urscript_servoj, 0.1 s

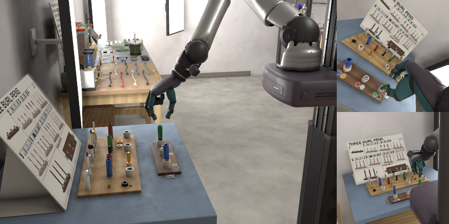R joints 56 58 57 125 45 -34 -85, 498 -17 127, 4 -1 -100, 100 9 4, 30, tips 15 25 124, 24 69 125, 6 69 126, -10 40 66, -21 39 59. Torso joints 818. Base. Camera 542 1093 514, -6 -95 -32, -100 7 -1
servoj([0.9753, 1.0113, 0.9937, 2.1751, 0.7808, -0.5917, -1.4835])
rq_move(176)
set_thumb([0.015, 0.025, 0.124])
set_index([0.024, 0.069, 0.125])
set_middle([0.006, 0.069, 0.126])
set_ring([-0.010, 0.040, 0.066])
set_little([-0.021, 0.039, 0.059])
set_torso([0.818])
set_base([0.000, 0.000, 0.0000])

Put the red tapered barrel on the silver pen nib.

servoj([0.7949, 1.0079, 0.9790, 2.0283, 0.9297, -0.5718, -1.5638])
rq_move(178)
set_index([0.023, 0.069, 0.125])
set_ring([-0.010, 0.041, 0.066])
